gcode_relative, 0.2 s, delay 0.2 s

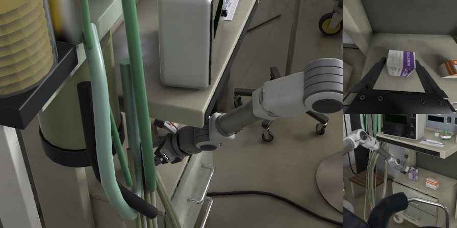R 498 613 49, 56 55 -62, 70 -71 0, 80. Camera -512 873 1058, 73 -25 -64, -35 -94 -2

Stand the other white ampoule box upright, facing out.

G91 G1 X-0.1 Y0.0 Z0.0 A0.0 B0.0 C0.0 S57.5
